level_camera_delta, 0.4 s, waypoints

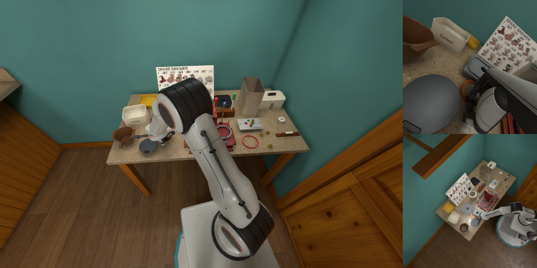R -240 788 591, 1 100 0, -7 0 100, 0, tips 25 54 155, 26 80 156, 9 63 91, -14 59 81, -31 59 73. Base. Camera 785, 0 77 64, 100 0 0

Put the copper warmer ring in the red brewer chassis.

R509485481500500500500t501510495i501490495m500501498r500502499l500500499
